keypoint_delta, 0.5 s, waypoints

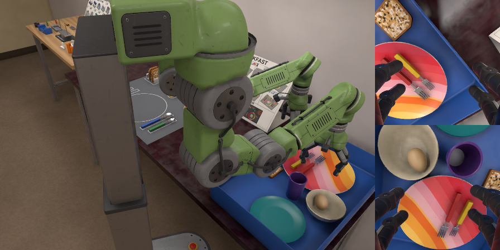R 445 675 685, 0 100 0, -83 1 56, 86, tips 18 -51 146, 18 51 146, -18 51 147, -18 -51 146. L 407 675 900, 1 100 0, 5 0 100, 91, tips 18 54 146, 18 -54 146, -18 -54 147, -18 54 146. Base. Camera 823, 0 60 80, 100 0 0

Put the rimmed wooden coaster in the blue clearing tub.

R495500569524500559478500445t500500500i500500500m500500500r500500500 L445499584560501483435501518t500500500i500500500m500500500r500501500 B500500500
